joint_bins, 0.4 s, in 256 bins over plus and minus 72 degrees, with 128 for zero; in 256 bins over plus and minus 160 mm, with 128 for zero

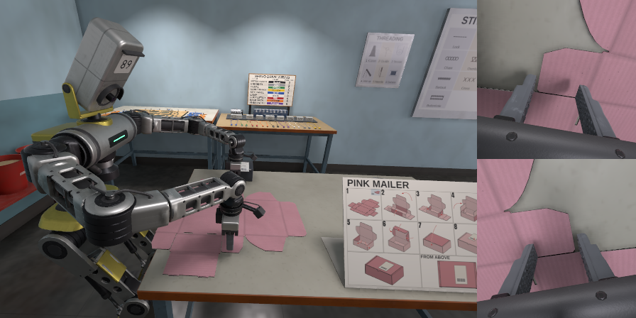R joints 83 37 -89 81 -91 82 -136, 519 -184 42, 0 9 -100, -1 -100 -9, 50. L joints 81 34 -86 78 -94 84 -137, 523 168 42, -1 -9 -100, -1 -100 9, 50. Torso joints 352. Base. Camera 533 -716 541, 0 92 -39, 100 1 4

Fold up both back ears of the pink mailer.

126 128 127 129 127 126 128 116 126 128 127 129 127 126 128 116 128 128 128 128
